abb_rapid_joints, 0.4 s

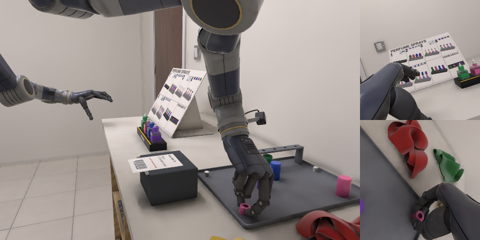R joints 94 81 -127 94 57 -88 138, 205 -528 862, -14 11 -98, -60 -80 0, 13, tips 15 34 123, 24 59 125, 6 64 125, -10 42 57, -21 41 51. L joints 16 43 25 35 65 -91 -85, 604 198 929, 16 -73 -66, -57 48 -66, 96, tips 15 12 123, 21 -106 124, 4 -106 125, -13 -107 122, -28 -104 102. Torso joints 655. Base. Camera -263 -584 1149, 89 39 -24, 41 -91 1
T_ROB_R: MoveAbsJ [93.7,80.7,-126.7,94.5,56.5,-88.5,138.3], vmax, fine, tool0;
T_ROB_R: g_MoveTo 12.5;
T_ROB_R: Set_thumb [14.8,34.0,123.3];
T_ROB_R: Set_index [23.7,58.9,124.8];
T_ROB_R: Set_middle [6.2,64.1,125.1];
T_ROB_R: Set_ring [-9.7,41.9,56.6];
T_ROB_R: Set_little [-21.5,40.9,51.4];
T_ROB_L: MoveAbsJ [16.3,43.0,25.2,34.6,64.7,-90.5,-84.5], vmax, fine, tool0;
T_ROB_L: g_MoveTo 96.0;
T_ROB_L: Set_thumb [15.1,12.0,123.1];
T_ROB_L: Set_index [21.1,-105.7,124.2];
T_ROB_L: Set_middle [4.0,-106.2,125.3];
T_ROB_L: Set_ring [-12.5,-106.9,121.5];
T_ROB_L: Set_little [-28.1,-104.4,102.2];
Set_torso [655.1];
Set_base [0.0,0.0,0.0];

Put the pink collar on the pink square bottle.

T_ROB_R: MoveAbsJ [93.5,80.6,-126.6,94.2,56.5,-88.4,138.2], vmax, fine, tool0;
T_ROB_R: g_MoveTo 19.1;
T_ROB_R: Set_thumb [15.6,30.8,123.5];
T_ROB_R: Set_index [23.6,63.7,124.9];
T_ROB_R: Set_middle [6.1,68.3,125.2];
T_ROB_R: Set_ring [-9.7,41.7,57.7];
T_ROB_R: Set_little [-21.4,39.9,52.4];
T_ROB_L: MoveAbsJ [16.3,43.0,25.2,34.7,64.7,-90.5,-84.5], vmax, fine, tool0;
T_ROB_L: Set_thumb [15.0,12.0,123.1];
Set_base [0.0,0.1,0.0];
